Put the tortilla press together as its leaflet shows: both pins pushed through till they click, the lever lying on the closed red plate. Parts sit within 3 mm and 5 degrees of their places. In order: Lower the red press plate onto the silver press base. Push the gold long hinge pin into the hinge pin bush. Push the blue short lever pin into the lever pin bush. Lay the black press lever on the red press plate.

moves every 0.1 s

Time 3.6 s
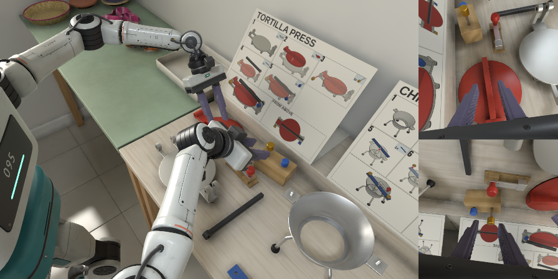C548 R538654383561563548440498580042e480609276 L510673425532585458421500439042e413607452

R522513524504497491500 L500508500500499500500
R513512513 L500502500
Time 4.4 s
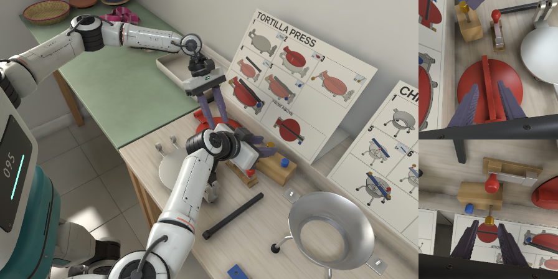C548 R543658389564557551438500579042e478614282 L510674425533585458421500438042e413608452

R506505505 L500508500
R509508508 L500512500
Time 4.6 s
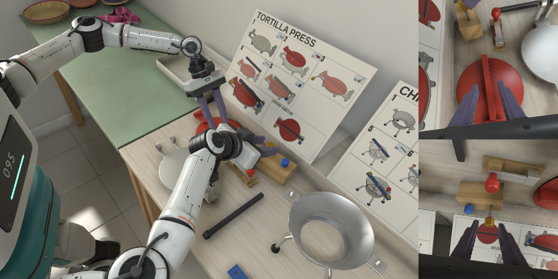C548 R545659390564557551438500579042e478614284 L510676425533585458421500438042e414608452

R510509508 L500515500
R509508507 L500514500
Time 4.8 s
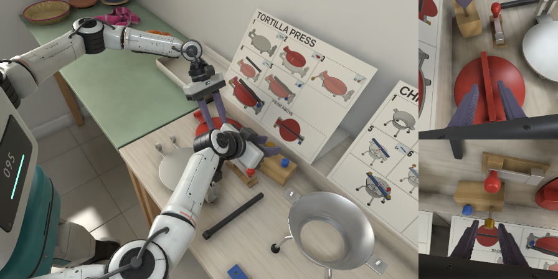C548 R547661392564558551438500579042e477615287 L510680425532585458421500438042e414610452

R507506506 L500510500500499500500
R503503503 L500505500
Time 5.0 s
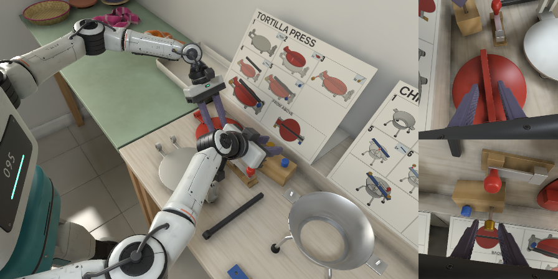C548 R548662393564558551438500579042e476616289 L510681425533585458421500438042e414611451

R500501501501499500500
hold
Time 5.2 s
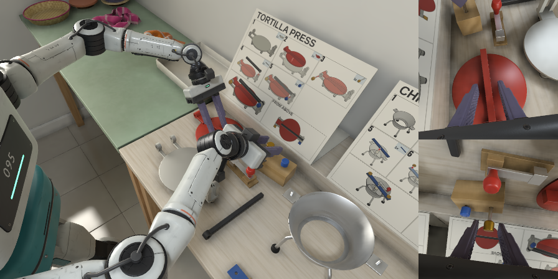C548 R548663393564557551438500578042e476616289 L510682425533585459422500438042e414611451

R501500500500500500460 L500500500500500500460
R500500501500500500460 L500500500500500500460
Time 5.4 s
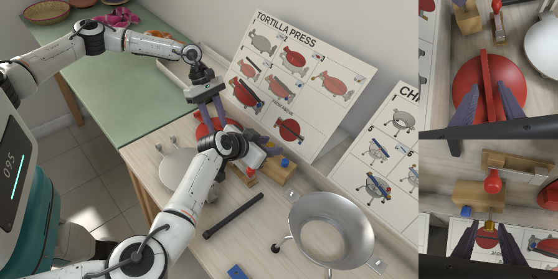C548 R548663393564557551438500578042e476616289 L510682425533585459422500438042e414611451

R500500500500500500460 L500500500500500500460
L500500500
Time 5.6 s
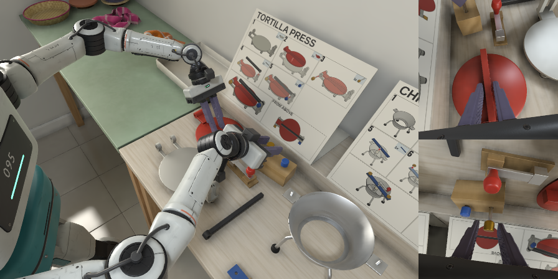C548 R548663393564557551438500578028e476616289 L510682425533585459422500438014e414611451

R500500500500500500461 L500500500500500500478
hold
hold
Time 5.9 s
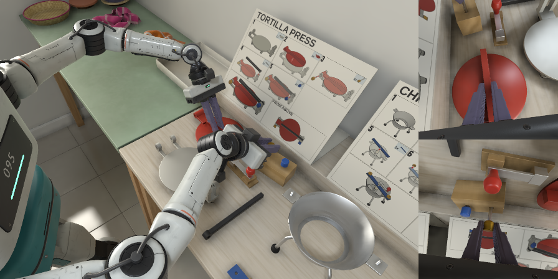C548 R548663393564557551438500578021e476616289 L510682425533585459422500438014e414611451

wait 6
R500500501
hold
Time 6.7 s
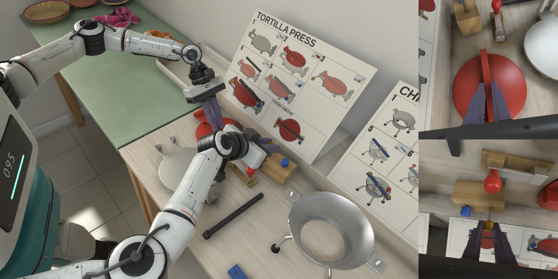C548 R548663393564557551438500578021e476616289 L510682425533585459422500438014e414611451

hold
R500500500
R500498500 L500498500
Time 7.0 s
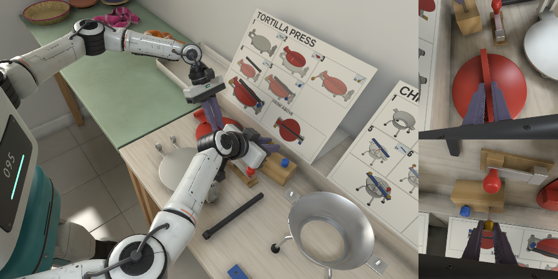C548 R548663393564557551438500578021e476616290 L510682425533585459422500438014e414611451

R500490500 L499490499
R500479499 L498479496
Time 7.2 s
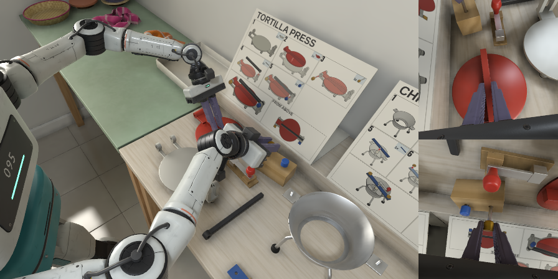C548 R548661393564557551438499578021e476616289 L510681425532585459422500438014e414610452

R499469498 L494466488
R498464495501502502500 L486460479e485482507
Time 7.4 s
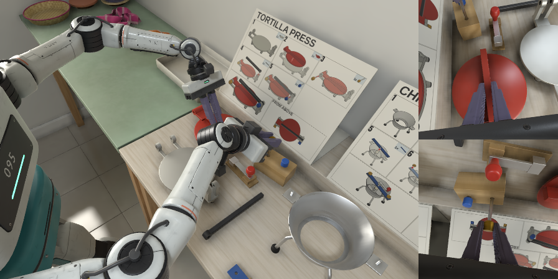C548 R548655393564557551438500578021e477612289 L509674422532585459422500438014e412608453

R495462486503505508500 L480463468e482482508
R491464474505509515500 L474470460e482484507
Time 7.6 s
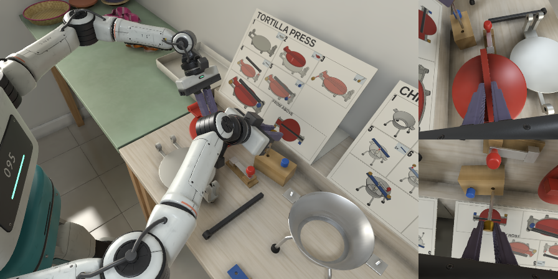C548 R547647391563560550441495580021e477607286 L504667416533585459422500437014e408604454

R485470461508515523500 L471479454e486489505
R476475453511519529500 L469486453
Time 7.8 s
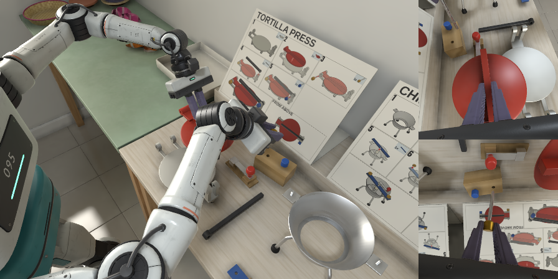C548 R544640382558567547452481585021e479603281 L498662406533585460422500437014e404601456

R467478451512523531500 L470495453500501500500
R460482453512525531500 L471503456
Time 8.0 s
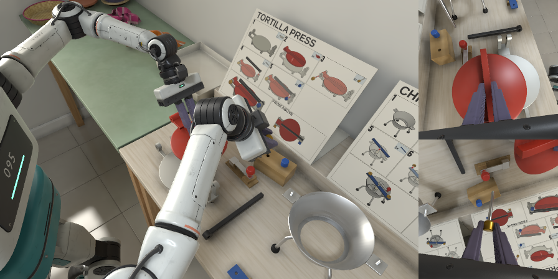C548 R538635372549575545472464589021e480601272 L492661395533585460422501438014e402600456

R453488459512527530500 L478511465
R447492464513529530500 L485515477
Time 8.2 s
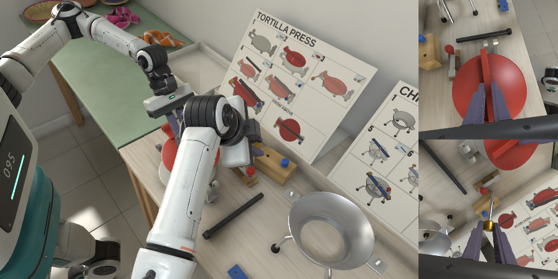C548 R528631362541580543500453588021e480599264 L487663387533586460422501438014e402600456

R442497470513531529500 L492514488
R439501475512532528500 L497509496
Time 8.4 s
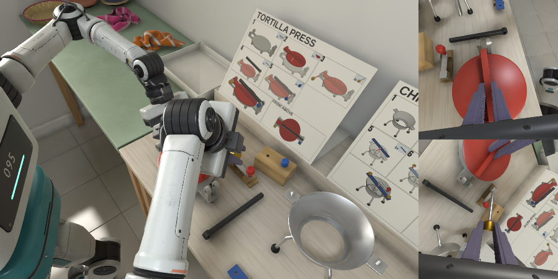C548 R519630357535583543522448582021e480600257 L485666384533585460422501438014e403601456

R437506482512533527500 L499504500
R436511488513533526500
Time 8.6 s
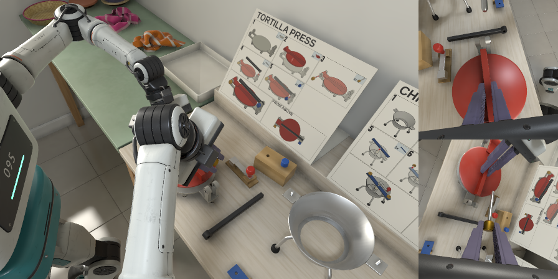C548 R505631352528585543551448568021e479601252 L485668384532585459421500438014e403602456

R436516495513534526500
R437519502514535526500
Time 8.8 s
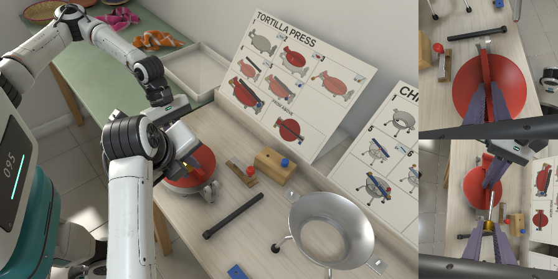C548 R488634350522586546580457541021e479604249 L485668384532585459421500438014e403602456

R440523509514535525500
R443527515514534525500
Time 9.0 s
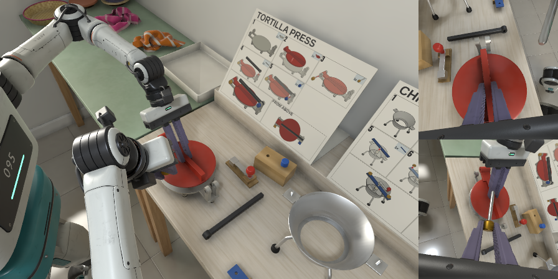C548 R478638350520585548592467521021e479608249 L485668384532585459421500438014e403602456

R446531522515533525500
R451533528515533524500
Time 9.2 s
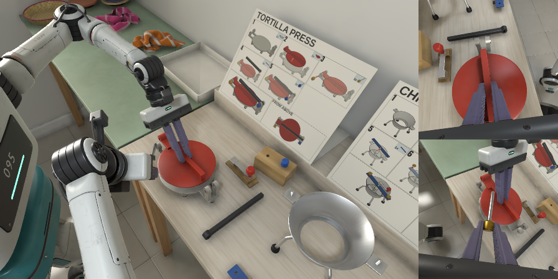C548 R463646356517583554598488487021e479614253 L485668384532585459421500438014e403602456

R457535534516532524500
R462537538516530524500
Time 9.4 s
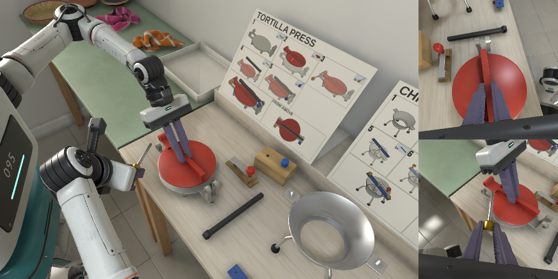C548 R454653363516579559592509463021e479622261 L485668384532585459421500438014e403602456

R469539542516528524500
R475539544516526523500
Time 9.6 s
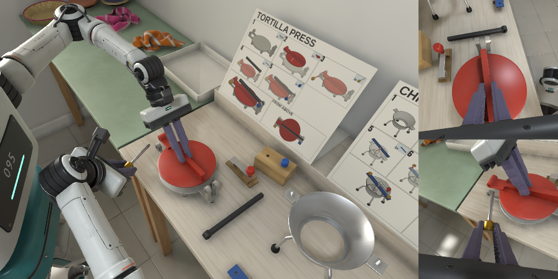C548 R447662372515575564579530447021e476634269 L485668384532586459421500438014e403602456

R482537540514522520500
R488533533512518516500
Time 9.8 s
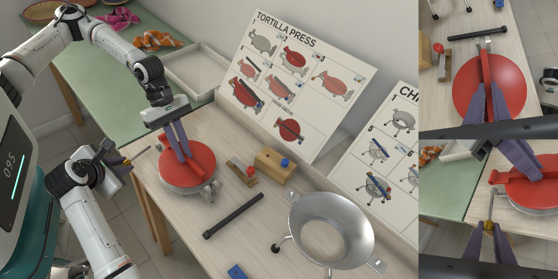C548 R442670381515571569563547438021e470647274 L485668384532586459421500438014e403602456

R493525521508511510500
R497516510504505505500
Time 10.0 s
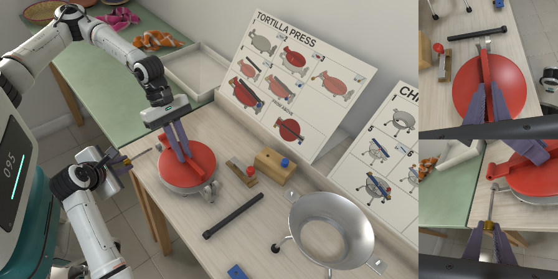C548 R440676386515567572553556436021e464654275 L485668384532585459421500438014e403602456

R500508503
hold
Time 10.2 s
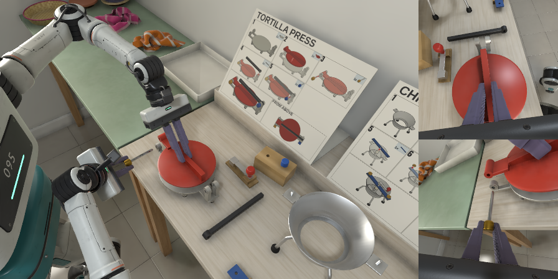C548 R440678387515567573551558436021e463656275 L485668384532585459421500438014e403602456

hold
hold
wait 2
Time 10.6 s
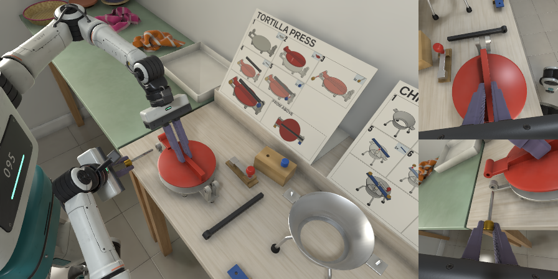C548 R440678387515567573551558436021e463656275 L485668384532585459421500438014e403602456

R501500499
hold
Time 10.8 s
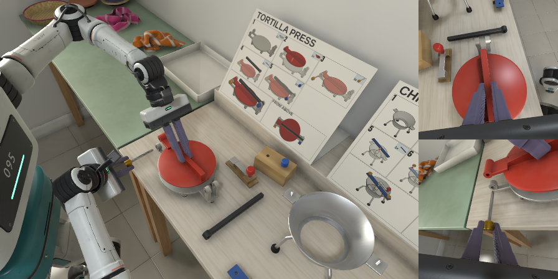C548 R440678387515567573551557436021e463656275 L485668384532585459421500438014e403602456

hold
hold
L500498500499500500500
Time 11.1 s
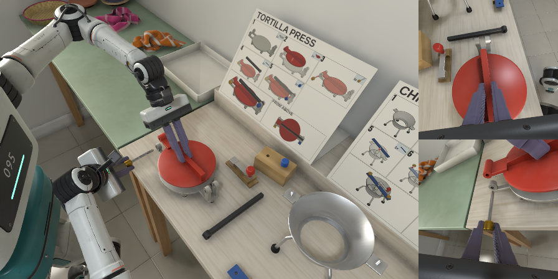C548 R440678387515567573551557436021e463656274 L485668384532585459421500438014e403602456

hold
L500500500
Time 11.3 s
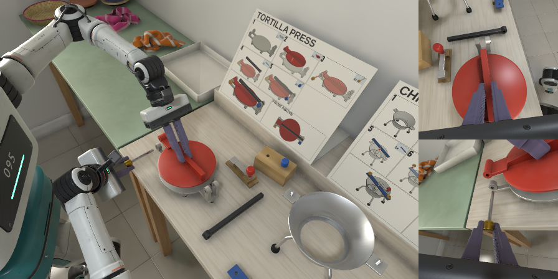C548 R440678387515567573551557436021e463656274 L485668384532585459421500438014e403602456

L500501500
L499501500
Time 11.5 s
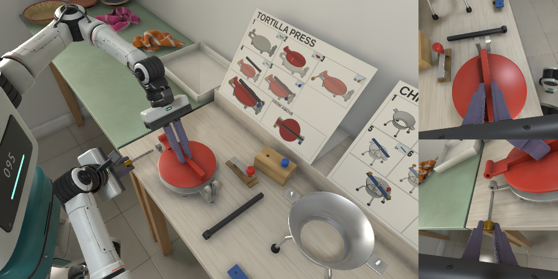C548 R440678387515567573551557436021e463656274 L485669384532585459421500438014e403602456

hold
hold
